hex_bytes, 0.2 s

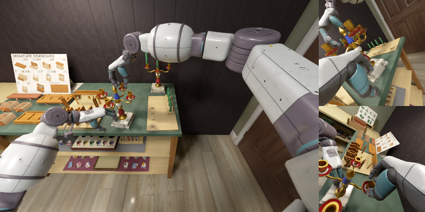R -224 343 621, 0 100 0, -94 0 33, 31, tips 21 32 153, 34 84 154, 9 83 155. L -298 526 475, 25 93 26, -68 36 -64, 61, tips 22 -17 153, 30 -99 154, 5 -99 154. Base. Head -24 40. Camera 569, 0 63 77, 100 0 0

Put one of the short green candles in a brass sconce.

8027B37F7800800800DD4800800800800800800800800800800800800800800800857800800800800800800800800800800800800800800
